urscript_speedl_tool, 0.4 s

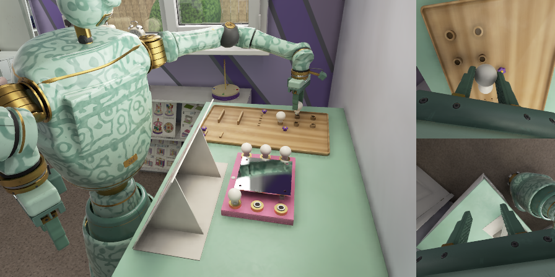R -305 418 370, 0 100 0, -72 0 69, 53. L 332 590 1142, 1 100 -2, -61 0 -80, 38. Base. Camera 700, -4 54 84, 100 7 0

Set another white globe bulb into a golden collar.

speedl(in_tool([0.000, 0.000, 0.000, 0.00, 0.00, 0.00]), a=5) # right
rq_move(132) # right
speedl(in_tool([0.038, 0.183, -0.090, -0.01, 0.01, -0.84]), a=5) # left
rq_move(190) # left
set_base([0.000, 0.000, 0.000])
